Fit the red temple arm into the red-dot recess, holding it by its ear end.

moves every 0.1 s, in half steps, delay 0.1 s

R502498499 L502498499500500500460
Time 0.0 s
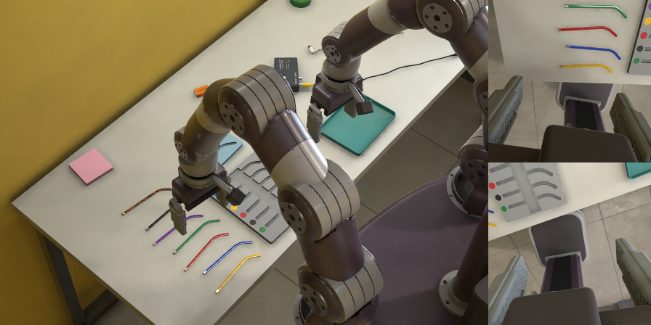C553 R549821515501600499576500565094e583711485 L482833466501600499576500565094e507716438

R503498500 L502502503501506502460
R507498502 L505510509501516502460
R515498509 L510524520501536502463
R521498517 L516540533501558502500
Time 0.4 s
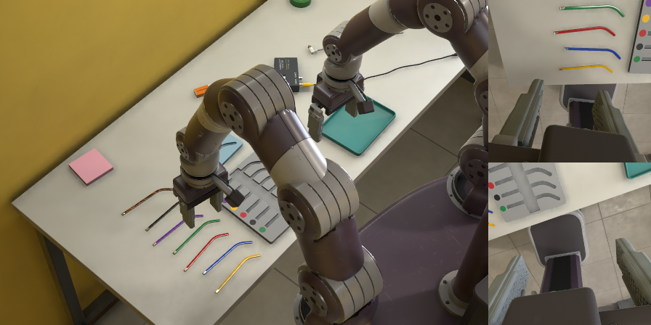C553 R549821515501600499576500565094e583711485 L483835468500600500582500557040e507717439

R525500519 L518550539501572502500
R526500520 L518554539500574500500
R526498520 L517556535500574500500
R526498517 L516556533501574502500
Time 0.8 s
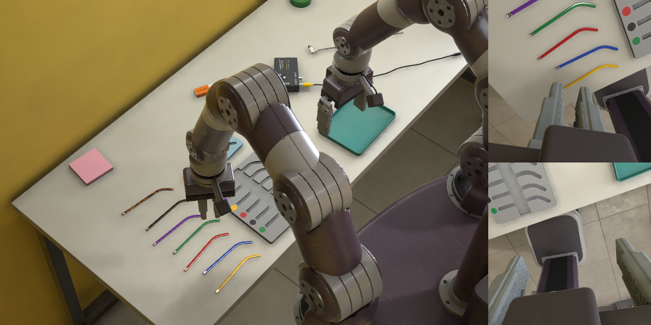C553 R554821520500600499576500565094e585711487 L486846476500600499600500508017e506726448

R526498517 L516556533501574502500
R525498519 L515558532501574502500
R525498519 L513560530501576502500
R525500519 L512560529501576502500
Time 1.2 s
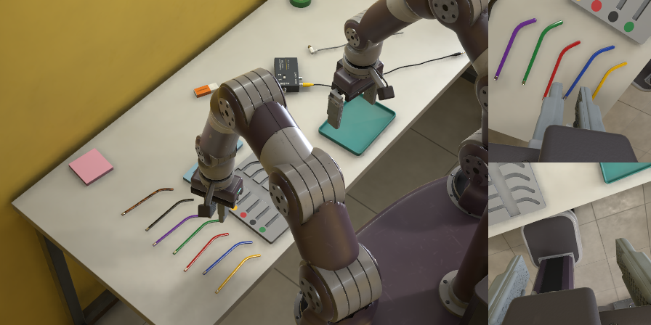C553 R560821524500600499576500565094e588711489 L490860483500600499588500453017e505737457

R525500519 L513560526502574499500
R525498519 L509562524502574499500
R522498516 L506556518501566502500
R518498514 L507546509501554502500
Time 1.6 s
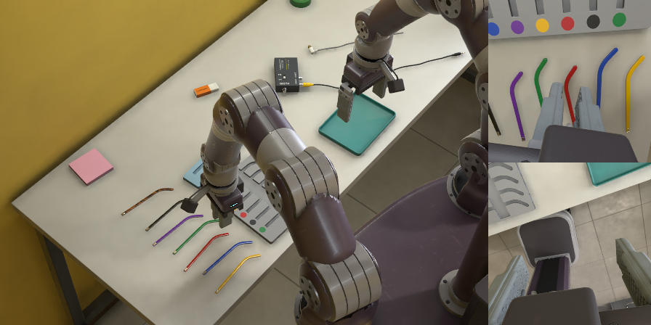C553 R565821529500600499576500565094e590711491 L492874489500600499549499413017e505751463

R515498509 L504534502501538502500
R508498504 L502520499503524500500
L502510499503512500500
R502498499
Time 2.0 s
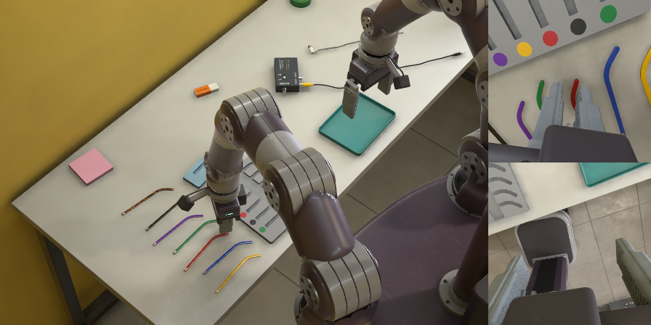C553 R568821531500600499576500565094e591711493 L492880490500600500524500403017e505758466

hold
L500498497500500500500
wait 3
R501496494 L500496497
hold
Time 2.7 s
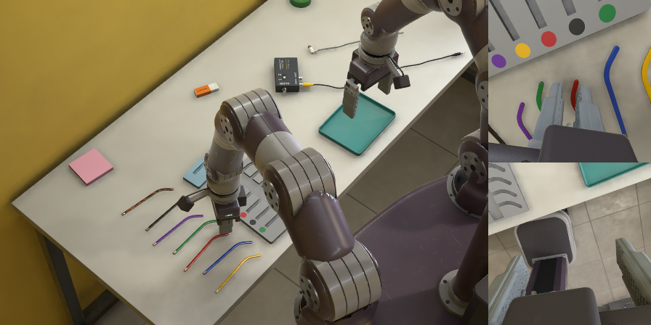C553 R568821531501600499576500565094e591711493 L492881490500600500524500403017e505759466

hold
hold
hold
L502502496
L505506493
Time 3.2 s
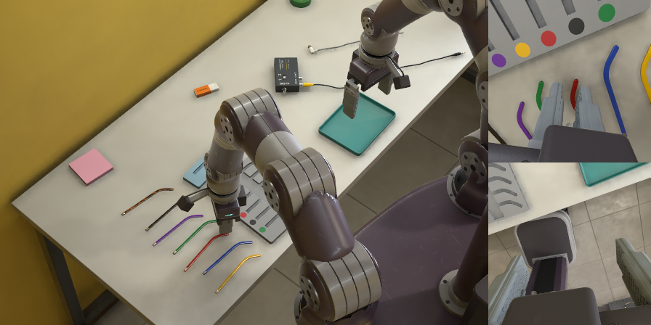C553 R568821531501600499576500565094e591711492 L492881490500600500524500403017e505758466

L505508491
L504508492
L502508496
L502508499
